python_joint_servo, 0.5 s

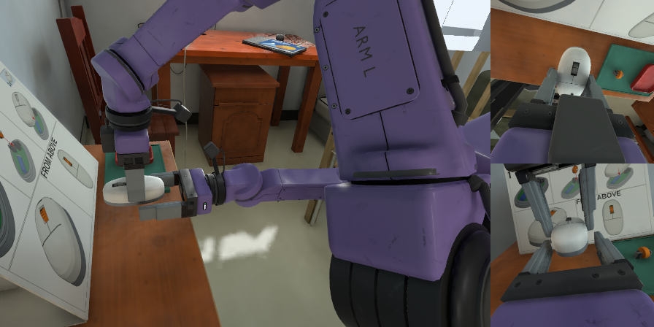R joints 44 -2 110 72 115 8 -79, 503 286 835, 32 95 0, 95 -32 0, 80. L joints 147 -11 -16 102 39 -58 64, 507 299 870, 0 0 -100, 95 -31 0, 57. Torso joints 636. Base. Camera 45 455 1235, 62 -57 -54, -61 -79 12
right.servo_j([0.763, -0.042, 1.924, 1.251, 2.004, 0.143, -1.383])
right.gripper.move(0.080)
left.servo_j([2.558, -0.188, -0.279, 1.779, 0.673, -1.010, 1.115])
left.gripper.move(0.057)
torso.move(0.636)
base.move(0.000, 0.000, 0.000)

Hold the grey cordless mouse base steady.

right.servo_j([0.737, -0.188, 2.021, 1.078, 1.976, 0.233, -1.515])
left.servo_j([2.558, -0.189, -0.278, 1.778, 0.674, -1.012, 1.117])
left.gripper.move(0.047)
